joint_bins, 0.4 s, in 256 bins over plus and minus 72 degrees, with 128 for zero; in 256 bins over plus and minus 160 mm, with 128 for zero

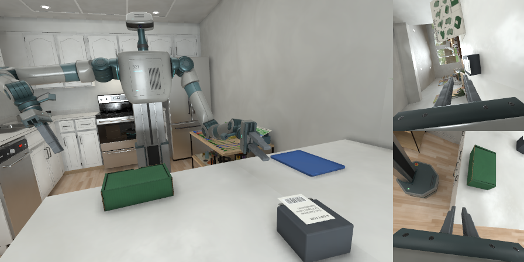R joints 41 87 -56 121 95 -58 -64, 459 -412 1110, 18 38 -91, 98 0 20, 20. L joints 18 13 -2 90 27 -28 77, 817 297 1089, 98 -14 -16, -16 2 -99, 31. Torso joints 928. Base. Camera 1368 -119 1325, -93 30 -22, 32 95 -6

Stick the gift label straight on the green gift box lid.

128 128 128 128 128 128 128 40 144 130 111 89 142 154 121 62 128 128 128 128
